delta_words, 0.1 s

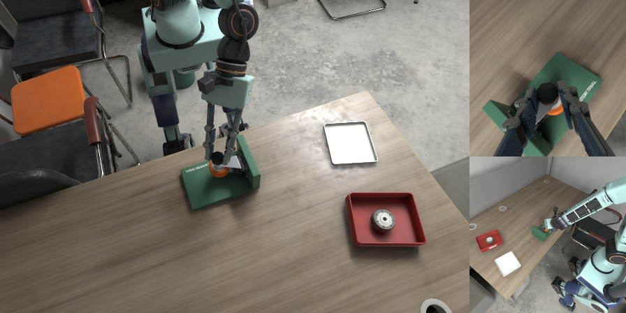R -65 583 322, -19 79 -59, -95 0 31, 30. Base. Camera 693, -4 88 47, 100 5 0

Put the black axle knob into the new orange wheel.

R down 7 tipaway 0 close 11 B500500500
